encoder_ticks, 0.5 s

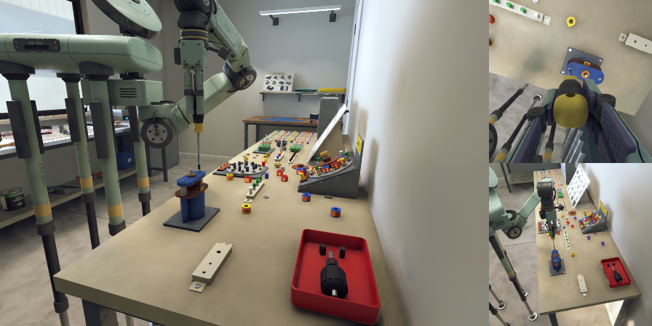R joints -11 122 53 107 46 110 -113, 408 -281 291, 0 0 -100, -3 -100 0, 31. Torso joints 616. Base. Camera 509 -975 331, 3 96 -26, 100 -3 1
1919,3433,2651,3262,2574,3298,767,31,616,0,0,2048

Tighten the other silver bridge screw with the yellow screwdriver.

1920,3424,2655,3274,2580,3293,502,22,616,0,0,2048
